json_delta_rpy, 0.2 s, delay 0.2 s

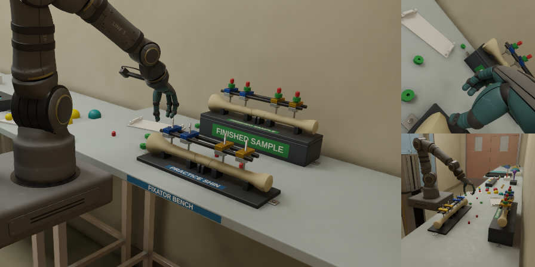R 411 -33 117, 0 0 -100, 100 8 0, 42, tips 13 12 105, 20 66 105, 6 67 105. Base. Camera -392 -775 423, 76 57 -31, 62 -78 7

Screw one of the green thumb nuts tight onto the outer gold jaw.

{"arm": {"position": {"x": 18.4, "y": 35.2, "z": -21.5}, "rotation": {"roll": 0.1, "pitch": -0.1, "yaw": 2.6}, "grip": 0.43, "index": {"index_x": 0.0, "index_y": -0.1, "index_z": 0.0}, "middle": {"middle_x": 0.0, "middle_y": -0.2, "middle_z": 0.0}}}
